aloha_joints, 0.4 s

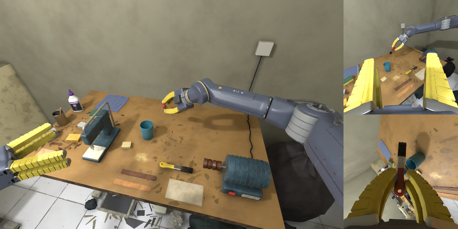R joints 77 20 -88 79 -113 42 108, 752 69 237, 39 64 -66, -71 -24 -66, 23. L joints -8 25 46 143 -107 87 -48, 378 326 394, 72 -69 -7, -69 -72 5, 110. Camera 104 5 744, 76 5 -65, 6 -100 0
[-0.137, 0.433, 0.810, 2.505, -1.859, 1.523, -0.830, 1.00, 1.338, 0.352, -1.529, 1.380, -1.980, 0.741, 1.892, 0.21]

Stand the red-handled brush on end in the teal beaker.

[-0.137, 0.433, 0.811, 2.505, -1.859, 1.523, -0.830, 1.00, 1.277, 0.275, -1.403, 1.233, -1.639, 0.874, 1.786, 0.00]
